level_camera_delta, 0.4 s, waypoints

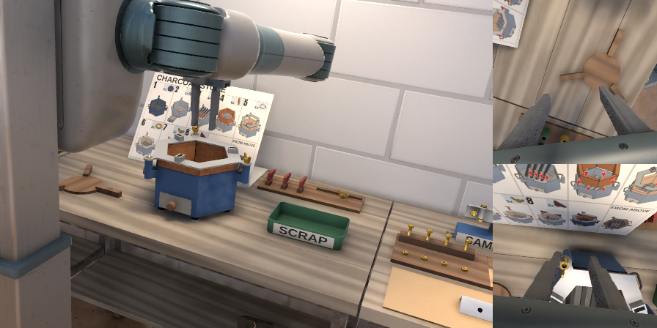R -82 408 1387, 0 100 0, 91 0 -41, 46. L -407 402 1349, 0 100 0, 14 0 -99, 82. Base. Camera 589, 4 35 94, 99 -11 0

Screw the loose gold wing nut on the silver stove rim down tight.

R525500489500486500500 L500500500500500500500 B500500500
